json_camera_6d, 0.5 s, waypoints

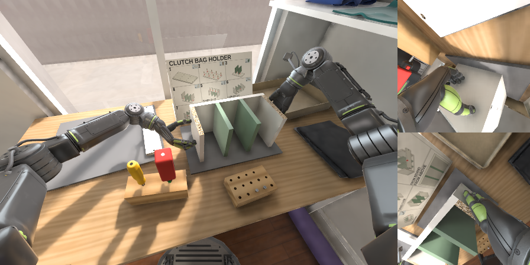R 235 -96 585, -88 44 20, 42 49 76, 30, tips 56 104 74, 28 144 96, 5 154 101, -17 145 97, -40 122 86. L -33 -2 594, 96 -19 22, -21 -98 7, 72, tips 15 -3 125, 20 -93 126, 4 -87 123, -12 -94 122, -27 -93 108. Base. Head 0 47. Camera 526, 0 -68 -74
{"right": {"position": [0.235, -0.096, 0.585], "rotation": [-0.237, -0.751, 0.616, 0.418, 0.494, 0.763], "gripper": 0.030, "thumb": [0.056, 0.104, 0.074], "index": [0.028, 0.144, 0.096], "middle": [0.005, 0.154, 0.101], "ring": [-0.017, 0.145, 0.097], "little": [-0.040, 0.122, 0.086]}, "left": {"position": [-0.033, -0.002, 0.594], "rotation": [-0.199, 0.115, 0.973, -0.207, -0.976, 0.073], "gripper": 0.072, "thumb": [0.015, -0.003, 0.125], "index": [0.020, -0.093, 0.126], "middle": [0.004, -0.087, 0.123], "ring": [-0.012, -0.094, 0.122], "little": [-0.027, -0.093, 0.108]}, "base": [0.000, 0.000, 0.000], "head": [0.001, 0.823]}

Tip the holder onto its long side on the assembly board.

{"right": {"position": [0.216, -0.098, 0.580], "rotation": [-0.243, -0.758, 0.605, 0.346, 0.515, 0.784], "gripper": 0.015, "thumb": [0.057, 0.104, 0.075], "index": [0.028, 0.131, 0.108], "middle": [0.006, 0.136, 0.117], "ring": [-0.018, 0.132, 0.109], "little": [-0.041, 0.120, 0.087]}, "left": {"position": [-0.020, -0.004, 0.594], "rotation": [-0.198, 0.101, 0.975, -0.213, -0.975, 0.058], "gripper": 0.078, "thumb": [0.016, -0.001, 0.124], "index": [0.021, -0.093, 0.126], "middle": [0.004, -0.093, 0.125], "ring": [-0.012, -0.095, 0.122], "little": [-0.028, -0.096, 0.106]}, "base": [0.000, 0.000, 0.000], "head": [-0.001, 0.822]}
